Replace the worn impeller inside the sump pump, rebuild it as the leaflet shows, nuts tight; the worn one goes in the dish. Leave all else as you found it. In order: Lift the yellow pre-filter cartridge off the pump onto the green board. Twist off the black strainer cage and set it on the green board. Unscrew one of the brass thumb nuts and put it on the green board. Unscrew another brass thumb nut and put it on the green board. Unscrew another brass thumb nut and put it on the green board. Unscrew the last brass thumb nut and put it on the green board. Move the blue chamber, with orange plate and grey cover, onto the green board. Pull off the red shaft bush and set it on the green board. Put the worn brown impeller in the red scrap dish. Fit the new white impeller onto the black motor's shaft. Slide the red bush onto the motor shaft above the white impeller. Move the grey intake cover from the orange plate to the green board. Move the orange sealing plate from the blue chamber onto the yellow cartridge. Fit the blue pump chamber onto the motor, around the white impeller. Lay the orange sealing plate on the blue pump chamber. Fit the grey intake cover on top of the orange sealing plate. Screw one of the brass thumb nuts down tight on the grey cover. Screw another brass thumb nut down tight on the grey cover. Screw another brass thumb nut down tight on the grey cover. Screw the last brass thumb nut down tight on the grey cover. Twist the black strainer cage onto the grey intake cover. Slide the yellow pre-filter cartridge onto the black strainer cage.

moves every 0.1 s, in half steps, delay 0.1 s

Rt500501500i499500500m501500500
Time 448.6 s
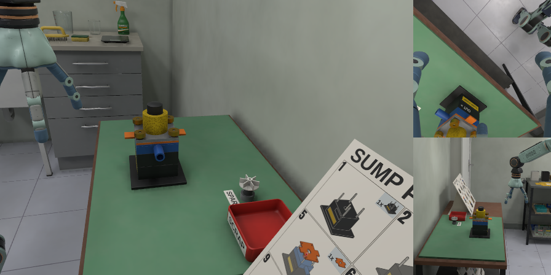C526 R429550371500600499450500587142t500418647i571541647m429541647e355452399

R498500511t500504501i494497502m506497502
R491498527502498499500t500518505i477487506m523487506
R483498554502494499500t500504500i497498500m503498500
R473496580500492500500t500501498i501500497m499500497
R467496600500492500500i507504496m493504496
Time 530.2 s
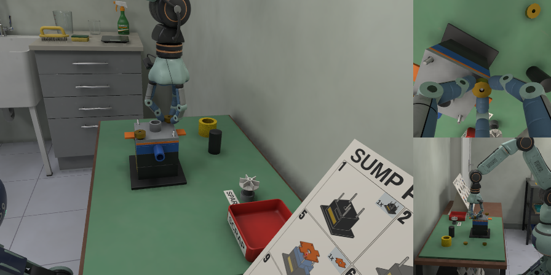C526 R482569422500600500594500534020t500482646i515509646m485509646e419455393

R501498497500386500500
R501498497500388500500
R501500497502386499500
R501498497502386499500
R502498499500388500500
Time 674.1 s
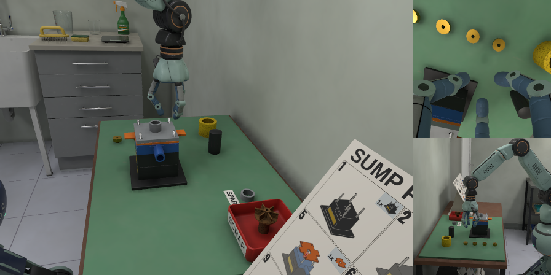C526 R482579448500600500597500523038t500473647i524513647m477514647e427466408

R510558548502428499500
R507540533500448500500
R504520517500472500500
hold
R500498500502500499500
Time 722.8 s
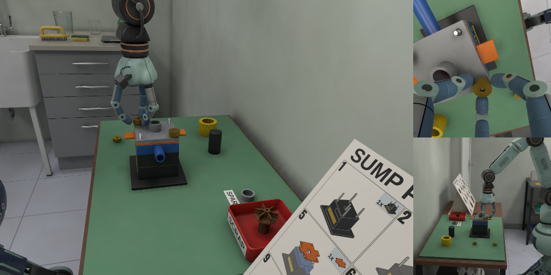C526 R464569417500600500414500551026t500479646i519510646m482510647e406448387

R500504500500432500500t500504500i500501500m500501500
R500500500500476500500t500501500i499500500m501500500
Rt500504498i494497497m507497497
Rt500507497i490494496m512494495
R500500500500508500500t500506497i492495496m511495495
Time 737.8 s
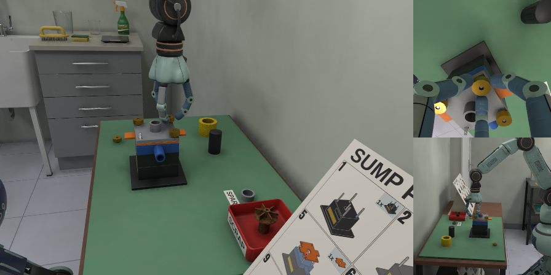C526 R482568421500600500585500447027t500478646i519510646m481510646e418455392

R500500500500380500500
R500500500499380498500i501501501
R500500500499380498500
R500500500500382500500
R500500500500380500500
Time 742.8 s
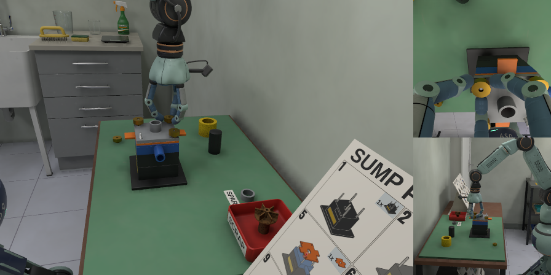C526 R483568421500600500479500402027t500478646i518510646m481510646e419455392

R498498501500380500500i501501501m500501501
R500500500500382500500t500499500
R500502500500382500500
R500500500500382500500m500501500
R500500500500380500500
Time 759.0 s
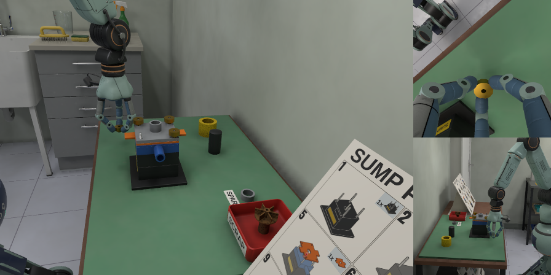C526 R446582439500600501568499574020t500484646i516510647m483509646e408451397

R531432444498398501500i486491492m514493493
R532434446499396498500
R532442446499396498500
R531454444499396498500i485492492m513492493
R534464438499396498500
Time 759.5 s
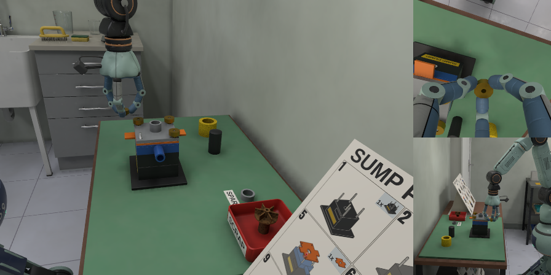C526 R455565424500600501478499598019t500484646i516509646m484510646e400446385

R540468429499396498500
R544470421499396498500
R543476420499398498500
R538488430499414498500
R530506447497438499500
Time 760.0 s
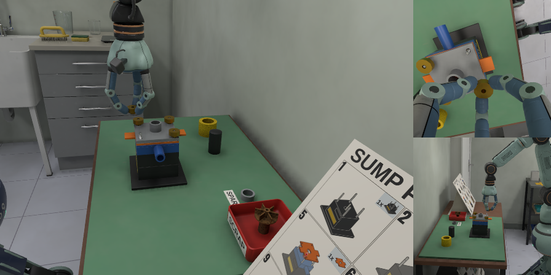C526 R464558406500600501411499546019t500484646i515509646m483509646e398445382

R520514468497462499500
R508514487499484498500
Rt500509496i488493494m511494495
Rt500507497i490494495m509495496
hold
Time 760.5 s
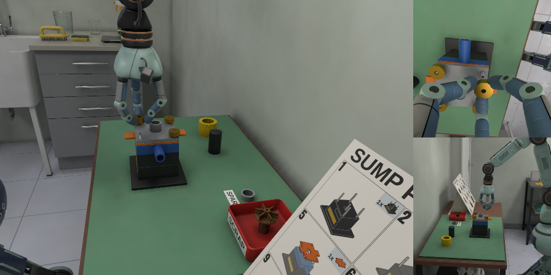C526 R469560398500600500401500516019t500484646i515509646m483509646e401446382

hold
R501514502
R501528502
R501528502
R500522500
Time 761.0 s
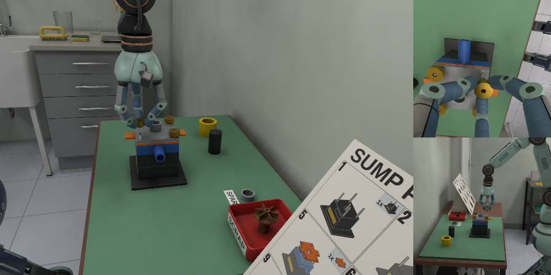C526 R469563398500600500401500516020t500484647i516509646m483509646e403447382

R500516500
R500514500
hold
hold
hold
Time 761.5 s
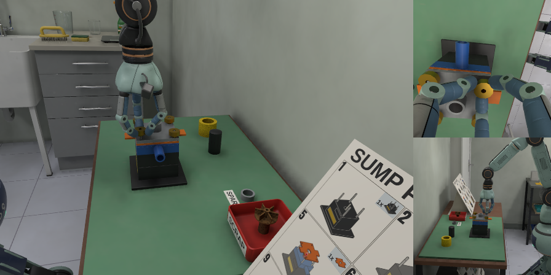C526 R469567398500600500401500516020t500484647i516509646m483509646e406448383

R500506500
R500514500500508500500
R500512500500550500500
R500504500500592500500
R500502500500612500500t500509496i487494494m511494494
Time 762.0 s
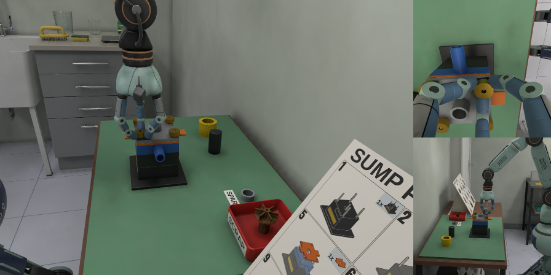C526 R469568398500600500413500549020t500484646i516509646m484510646e406448383

R500502500499620503500t500510496i486494494m512492494
R501502502499618503500t500511495i484494492m512491493
R501502502500620500500
R501502502500620500500
R504502502500618500500m511491494
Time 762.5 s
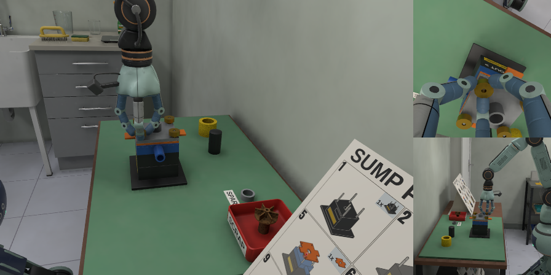C526 R468569398500600500505500600019t500484647i516508646m485510646e406448383

R504502502500618500500
R504502502500618500500
R506502501500618500500i483496492
R506502501500618500500
R506502501502620499500
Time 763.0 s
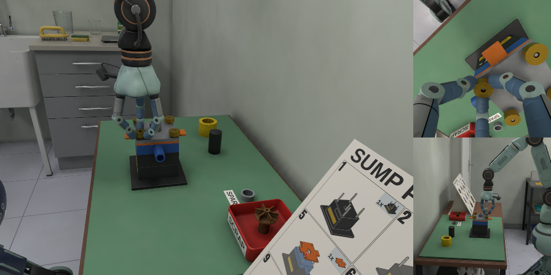C526 R468569398499600500591501540019t500483647i516508646m485509646e406448383

R507502500502620499500
R506502498500618500500
R506502498500620500500
R506502498500618500500
R505502497500618500500i485497493
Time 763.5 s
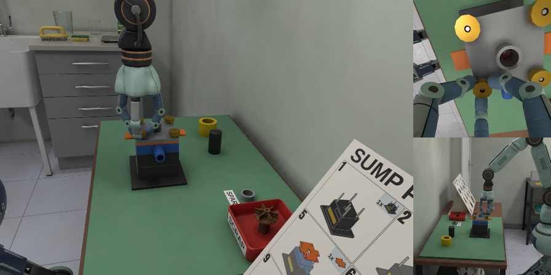C526 R468569399500600500584500445019t500483647i515508646m484508646e406448383

R505502497500620500500
R505502497500618500500
R502502496498620501500
R502502496498620501500i487496494
R502502496500618500500
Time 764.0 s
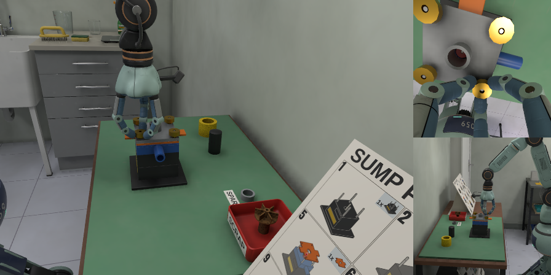C526 R469569399499600500488500401019t500483647i514509646m483507646e407448383

R501502497500608500500t500510496i490496496m511496495
R501502497498564501500t500503499i497498499m504498499
R501500497498514501500t500498500i501500500m499500500
R501500497499478498500t500496500i503501500m498501500
R499500498499454498500t500496500i503502500m497502500
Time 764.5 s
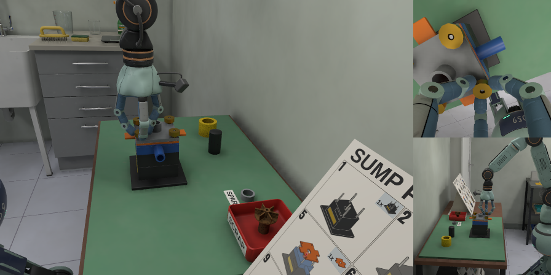C526 R469569398500600500439500420024t500481647i515509646m480508647e406448383

R500498500500424500500t500497500
R500496500500396500500i501501500
R500496500500384500500t500498500i501500500m501500500
R500498500500382500500i502500500m502501500
R500500500502382499500
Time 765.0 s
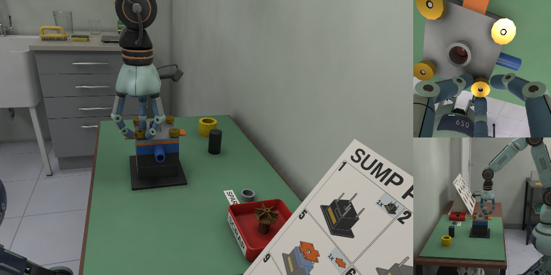C526 R469568398500600500517500401029t500477647i518511646m479510647e406448383

R500500500502382499500m501501500
R500500500500382500500
R500500500499382498500i501501500
R500500500500382500500
R500500500500380500500
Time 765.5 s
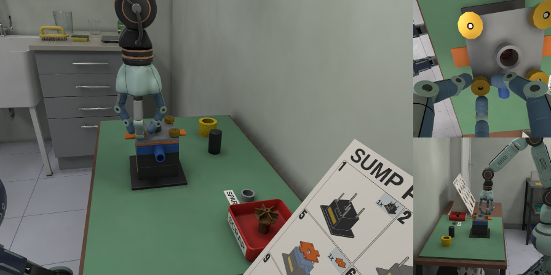C526 R469568398500600500598500483030t500477647i520511646m480511647e406448383

R500500500500382500500
R500500500500382500500
R500498500502382499500
R500500500502380499500
R500500500499380498500
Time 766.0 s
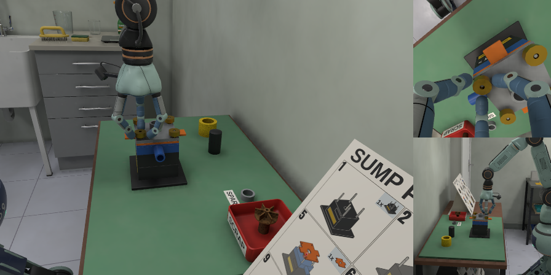C526 R469568398500600501559500581030t500477647i520512646m480511647e406448383

R500500500499380498500
R500500500500382500500
R500500500500380500500
R500500500499382498500
R500502500499382498500t500506499i497498500m504498500
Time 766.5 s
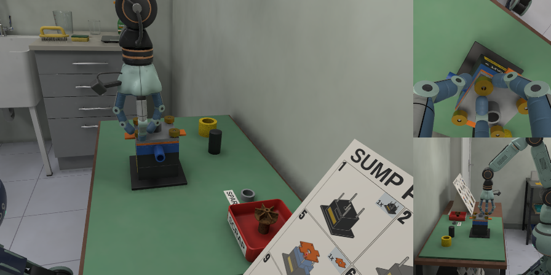C526 R469568398500600500463500593030t500477647i520512646m480511647e406448383

R500504500500380500500
R500506500500390500500t500506500i496498501m504498500
R500504500502430499500t500504500i496498500
Rt500504500i501500500m501501500
R500500500500496500500t500501500i498498499m503500499
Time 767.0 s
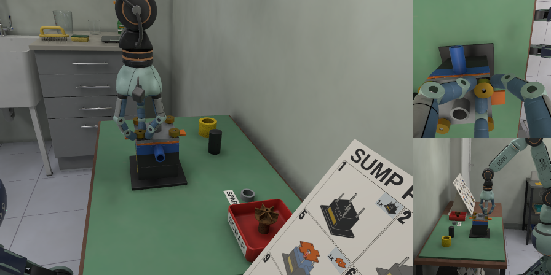C526 R469569398500600500405500532023t500483647i518511647m482509647e406448383

Rt500505497i492495496m509497496
R500502500500508500500t500507496i488492494m513494494
R499502498500548500500
R499500498500590500500
R500500500498610501500t500507497i487495495
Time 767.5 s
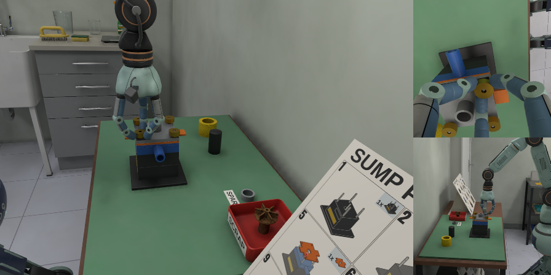C526 R469569398500600500421500562020t500485646i518509646m484509646e406448383

R500500500499614503500t500509496i485494494m512493494
R500500500501612502500i484494492m513492493
R500500500500614500500t500510495i483494492
R500500500500616500500
R501500502500612500500
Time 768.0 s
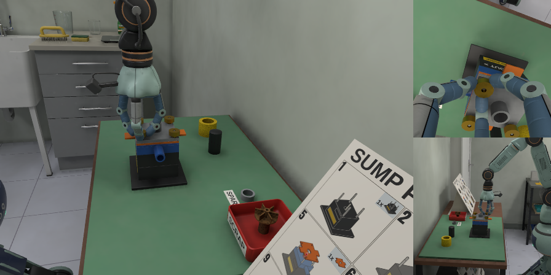C526 R469569398500600500507500600019t500484646i518509647m485508646e407448383

R503500501500612500500
R503500501500614500500
R504500502500616500500
R504500502500616500500i483495492m511493494
R504500502500614500500
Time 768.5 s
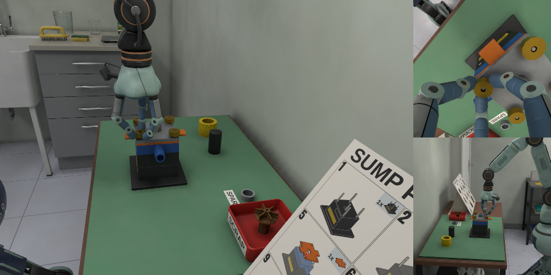C526 R468569398500600500595500532020t500483646i518508646m485507646e406448383

R506500501500612500500
R506500501500614500500
R504500500500616500500i484497493
R504500500500614500500
R506500498500614500500
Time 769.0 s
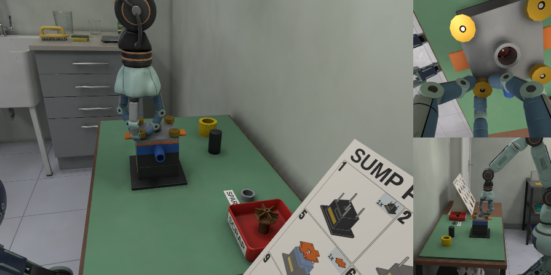C526 R468569398499600500580500440020t500483646i517509646m484506646e407448383

R506500498500614500500
R506500498500614500500
R505500497499614498500i487495494m514496494
R503500498499616498500
R503500498500612500500
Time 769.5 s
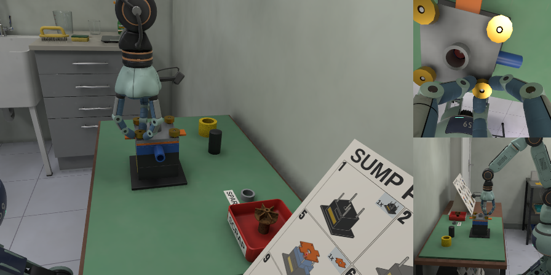C526 R469569399500600500476500403020t500483646i515510646m482506646e407448383

R502500496500606500500t500509496i491495496m512497495
R502498496500562500500t500503499i497498499m504498499
R502498496500512500500t500498500i501500500m499500500
R502498496500478500500t500496500i502502500m497501500
R502498499500454500500t500496499i503502499m497502499
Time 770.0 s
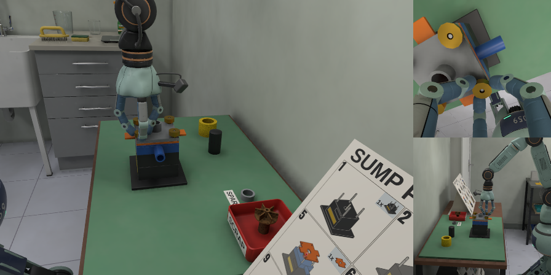C526 R469569398500600500439500421024t500481647i516510646m479506647e407448383

R500496500499422498500t500498500
R500496500499394498500t500499500i501501500
R500496500500384500500t500499500i501500500m501501500
R500498500500384500500t500499500m501502500
R500500500500382500500i501500500
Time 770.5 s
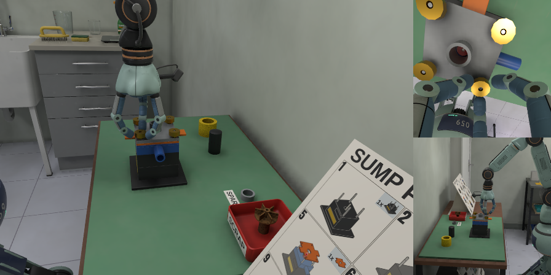C526 R469568398500600500516500401029t500478646i519512646m478509646e406448383

R500500500500380500500m501502500
R500500500502382499500t500499500
R500500500502380499500
R500500500500382500500
R500500500499382498500
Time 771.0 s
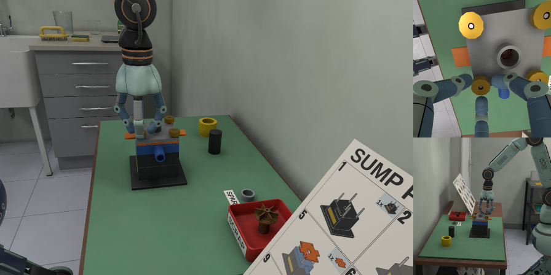C526 R469568398500600500596500472030t500477646i519512646m480511646e406448383

R500500500500382500500
R500500500500382500500
R502500499500382500500
R500500500500380500500
R500500500500382500500
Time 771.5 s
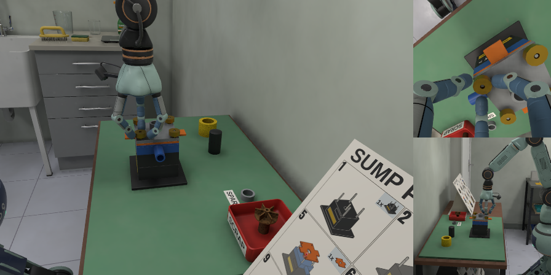C526 R469568398500600500559500581030t500477646i519512646m480511646e406448383

R500500500501380497500
R500500500501380497500
R500500500500382500500
R500502500500382500500
R500504500500382500500t500504500i497498500m504498500
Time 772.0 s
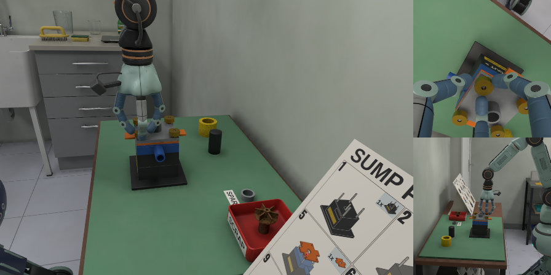C526 R469568398500600500453500588030t500477646i519512646m480511646e406448383

R500504500499380498500
R500504500499390498500t500504500m504498500
R500504500500432500500t500504500i502500500m500501500
R500502500500474500500t500504500i502500500
Rt500504500
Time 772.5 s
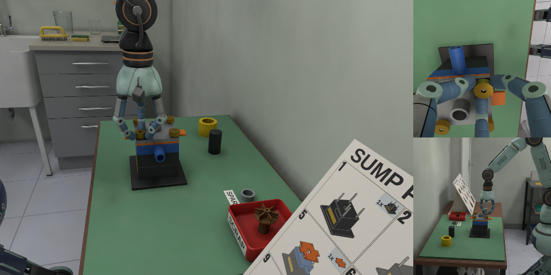C526 R469569398500600500405500531024t500483646i519511646m482510647e407448383

Rt500501499i498498499m503498499
Rt500504498i493496498m508496497
Rt500505497i492495497m509495496
Rt500504498i495497498m506497497
R498500501t500505498i494497498m507496497
Rt500506497i493496497m508495496
Rt500507497i492496497m509495496
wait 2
R500500500500548500500
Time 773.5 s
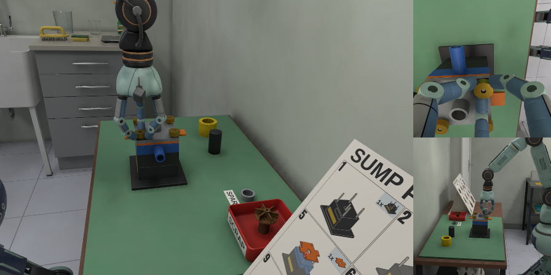C526 R469569398500600500405500532020t500484646i517509646m483509646e407448383

R500500500500596500500
R498500501500612500500
R498500501501614502500t500508496i489496495m509493495
R500500500501614502500t500509496i488496495m510492495
R501500502500614500500t500510495i487496494m510491494
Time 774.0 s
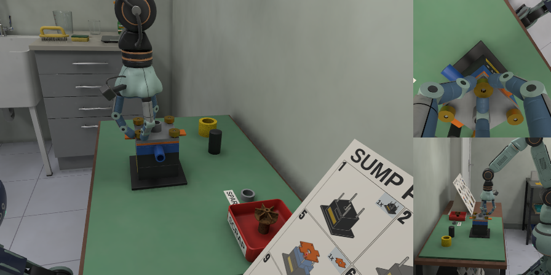C526 R469569398500600500464500593020t500483646i517507646m484509646e407448383

R501500502500614500500
R501500502500614500500i487497494
R503500501500614500500
R504500502500614500500
R504500502501614502500
